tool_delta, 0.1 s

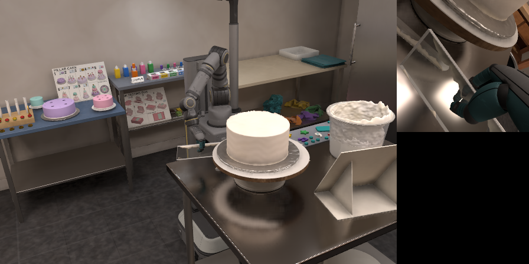R -29 814 1573, -7 99 13, 45 15 -88, 0, tips 15 35 103, 17 49 105, 4 46 105. Base. Camera 895, -2 42 91, 100 4 0

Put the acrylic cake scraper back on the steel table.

R500493480501497479499t500510496i500492497m500495497 B500500500
